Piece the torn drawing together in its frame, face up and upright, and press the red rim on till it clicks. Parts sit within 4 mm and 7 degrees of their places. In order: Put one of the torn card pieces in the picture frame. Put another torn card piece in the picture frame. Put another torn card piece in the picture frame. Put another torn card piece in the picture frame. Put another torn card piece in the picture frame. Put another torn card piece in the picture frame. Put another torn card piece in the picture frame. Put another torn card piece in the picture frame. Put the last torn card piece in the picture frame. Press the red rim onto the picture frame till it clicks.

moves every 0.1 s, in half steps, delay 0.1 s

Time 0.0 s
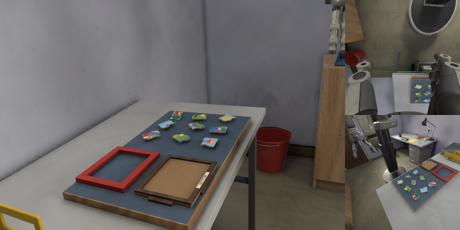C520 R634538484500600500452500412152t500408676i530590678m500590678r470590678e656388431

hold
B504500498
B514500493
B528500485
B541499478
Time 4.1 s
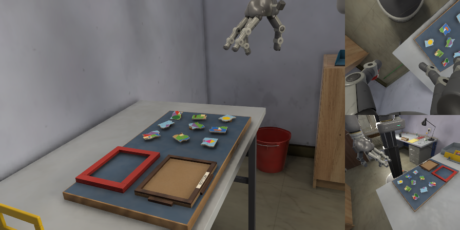C520 R573539512499600500404499472096t500434676i530624657m500553678r470624657e600388461

R384514469499546502500t500509500m500488489
R387514467499546502500t500510500m500487483
R387516465501544502500t500510499m500489487
R386518461501544502500t500510499m500497493
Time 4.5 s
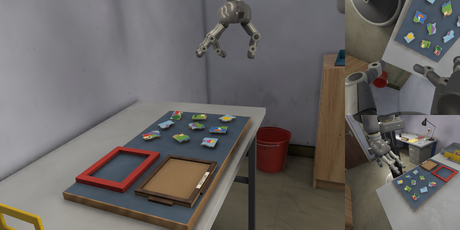C520 R548543505498600500400498507068t500444676i530624657m500535664r470624657e582392458

R387520459501546502500t500511492m500497498
R389524458501546502500t500512488
R392526456501546502500t500512484
R393526452501544502500t500510491
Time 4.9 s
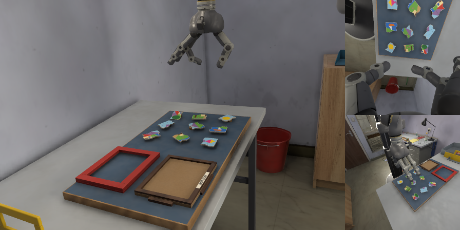C520 R523548495498600501409497541050t500459667i530624657m500531660r470624657e564398451

R394530451501544502500t500507500i500498502m500489496r500498502
R395534451501544502500t500496504i500501500m500499500r500501500e422548444
R398538450501542502500t500499497i500501500m500502501r500501500
R401544446501534502500t500501495
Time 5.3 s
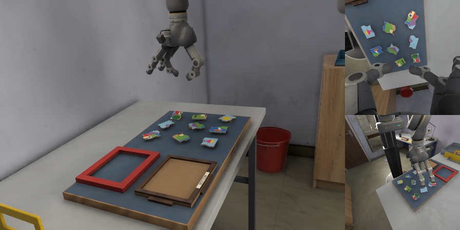C520 R499555485498600503428497570040t500464663i530625657m500527659r470625657e547407440

R407548448502526501500t500503496
R416550453502518501500t500502499i500499501m500494498r500499501
R427550456499510502500t500510496i500496503m500483493r500496503
R445548466t500501500i500500499m500501501r500500499
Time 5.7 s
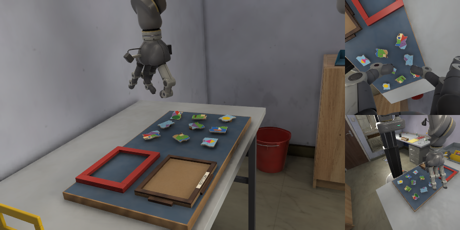C520 R479565473499600504442496582037t500467658i530624658m500527659r470624658e533422429

R461540476501500502500
R475528486
R488516492i500502499r500502499
R497508497m500502500
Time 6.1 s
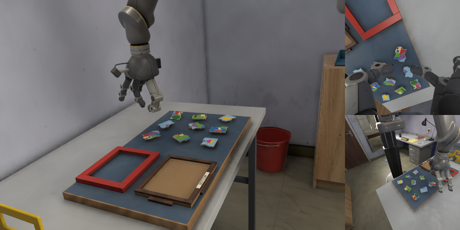C520 R472573468498600504443496582038t500468658i530624657m500529660r470624657e528432426

hold
hold
hold
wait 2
R502502501
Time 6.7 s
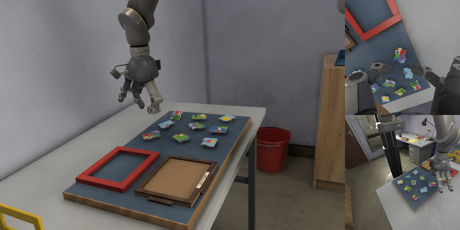C520 R471574468498600504443495582040t500467658i530625657m500530660r470625657e528433425

R500506500
R500516500
R502530499
R502548499
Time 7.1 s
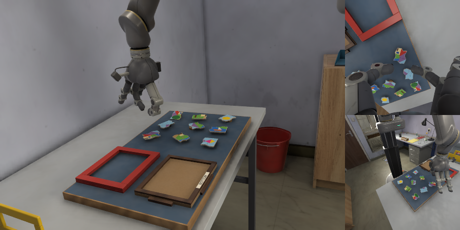C520 R471576468498600504443495582040t500467658i530625657m500530660r470625657e528434426

R503562497
R503560497
R502550499
R500534500
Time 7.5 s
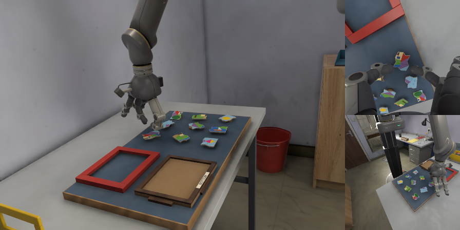C520 R472589467498600504443496582040t500467658i530625657m500531660r470625657e526443427

R500518500
R500506500
hold
hold
R500504500
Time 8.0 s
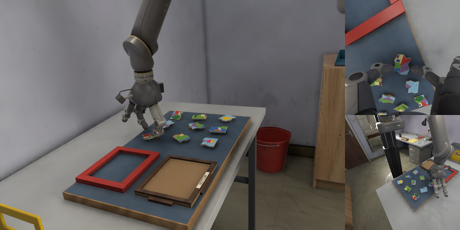C520 R472593467498600504443495582040t500467658i530625657m500531660r470625657e525447428

R500510500
R502514501
R502516501
R502516501
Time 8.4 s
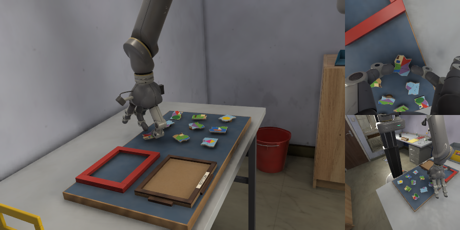C520 R472594467498600504443495582040t500467658i530625657m500531660r470625657e525449428

R500512500t500503500m500497500
R500506500i500498501m500497499r500498501
R500502500i500499500m500497500r500499500
Ri500499501m500498499r500499501
